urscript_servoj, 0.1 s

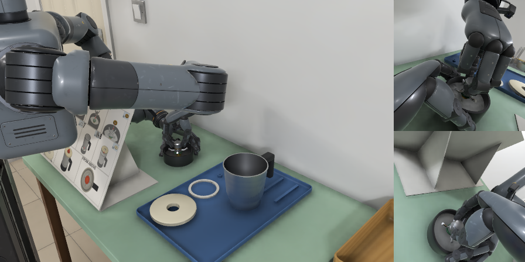R joints 77 19 -83 83 116 -66 -76, 416 131 63, 1 -2 -100, -82 58 -2, 17, tips 16 31 123, 25 65 124, 6 64 124, -14 43 57. L joints 46 77 -103 109 39 30 75, 421 145 24, -27 -79 -56, -92 38 -10, 96, tips 15 9 123, 29 -105 124, 6 -101 125, -13 -40 62. Torso joints 674. Base. Camera 140 -845 618, 29 84 -45, 94 -35 -4
servoj([1.3484, 0.3357, -1.4426, 1.4538, 2.0159, -1.1592, -1.3325]) # right
rq_move(210) # right
set_thumb([0.016, 0.031, 0.123]) # right
set_index([0.025, 0.065, 0.124]) # right
set_middle([0.006, 0.064, 0.124]) # right
set_ring([-0.014, 0.043, 0.057]) # right
servoj([0.8049, 1.3511, -1.7983, 1.8977, 0.6803, 0.5291, 1.3044]) # left
rq_move(1) # left
set_thumb([0.015, 0.009, 0.123]) # left
set_index([0.029, -0.105, 0.124]) # left
set_middle([0.006, -0.101, 0.125]) # left
set_ring([-0.013, -0.040, 0.062]) # left
set_torso([0.674])
set_base([0.000, 0.000, 0.0000])

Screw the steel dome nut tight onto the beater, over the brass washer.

servoj([1.3711, 0.4768, -1.5422, 1.6774, 1.8928, -0.8095, -0.8740]) # right
rq_move(249) # right
set_thumb([0.018, 0.044, 0.119]) # right
set_index([0.025, 0.059, 0.122]) # right
set_middle([0.006, 0.058, 0.121]) # right
set_ring([-0.013, 0.043, 0.057]) # right
servoj([0.8033, 1.3398, -1.8022, 1.8898, 0.6810, 0.5250, 1.3069]) # left
rq_move(41) # left
set_thumb([0.016, 0.000, 0.125]) # left
set_index([0.029, -0.099, 0.125]) # left
set_middle([0.006, -0.102, 0.125]) # left
set_ring([-0.013, -0.040, 0.063]) # left
set_torso([0.675])
set_base([0.000, 0.000, 0.0005])
